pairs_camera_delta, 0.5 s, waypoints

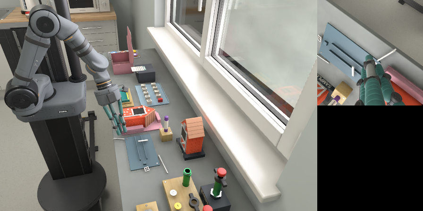R -164 109 996, 28 92 27, -96 24 16, 19. Camera 1557, 1 -81 -58

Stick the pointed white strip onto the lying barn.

position x=-6 y=+21 z=+5 rotation rx=-6.1 ry=-0.1 rz=+4.1
